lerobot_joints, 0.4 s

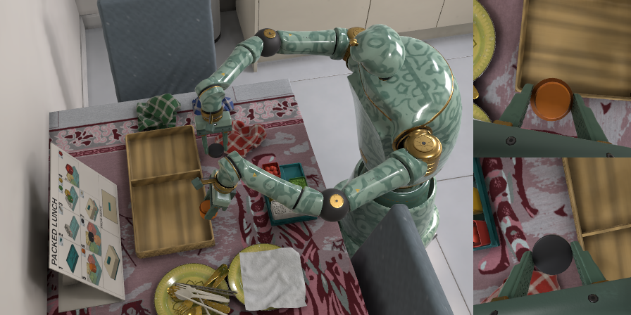R joints 120 13 -100 56 -94 94 -72, 678 -53 132, 2 27 -96, 100 -8 0, 52. L joints 103 20 -68 61 97 -102 57, 753 157 126, 37 -8 -92, -20 -98 0, 53. Torso joints 147. Base. Camera 910 1129 1629, -15 -59 -79, -96 26 -1
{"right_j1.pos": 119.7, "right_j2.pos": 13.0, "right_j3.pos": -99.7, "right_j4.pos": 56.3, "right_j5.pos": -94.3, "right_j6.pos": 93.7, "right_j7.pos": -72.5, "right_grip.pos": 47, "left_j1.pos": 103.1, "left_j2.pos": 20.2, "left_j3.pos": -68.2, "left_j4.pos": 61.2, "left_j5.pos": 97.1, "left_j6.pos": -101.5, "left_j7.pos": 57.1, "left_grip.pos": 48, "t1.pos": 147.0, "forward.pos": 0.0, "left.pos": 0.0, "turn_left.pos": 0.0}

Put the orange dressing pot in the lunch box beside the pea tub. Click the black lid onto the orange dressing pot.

{"right_j1.pos": 119.8, "right_j2.pos": 13.9, "right_j3.pos": -99.7, "right_j4.pos": 57.7, "right_j5.pos": -94.3, "right_j6.pos": 93.6, "right_j7.pos": -72.3, "right_grip.pos": 41, "left_j1.pos": 102.8, "left_j2.pos": 21.4, "left_j3.pos": -68.6, "left_j4.pos": 64.9, "left_j5.pos": 97.7, "left_j6.pos": -102.4, "left_j7.pos": 59.9, "left_grip.pos": 42, "t1.pos": 146.9, "forward.pos": 0.1, "left.pos": -0.1, "turn_left.pos": 0.0}
